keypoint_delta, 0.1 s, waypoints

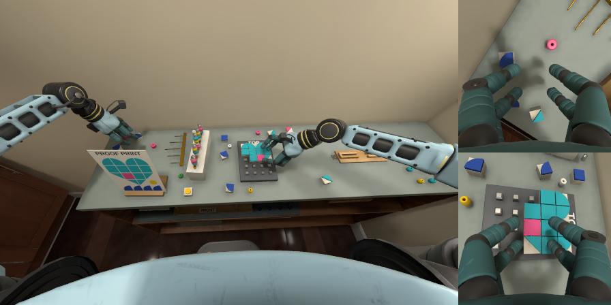R 146 500 328, -65 75 14, -4 -21 98, 36, tips 19 -26 131, 19 26 131, -19 26 131, -19 -26 131. L -398 482 400, 18 97 16, 65 0 -76, 36, tips 19 26 131, 19 -26 131, -19 -26 131, -19 26 131. Base. Head -3 56. Camera 572, 0 83 55, 100 0 0

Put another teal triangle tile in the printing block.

R494468508503504524521504524t500500500i500500500m500500500r500500500 L500500500497500503502500496t500500500i500500500m500501499r500499499 B500501500
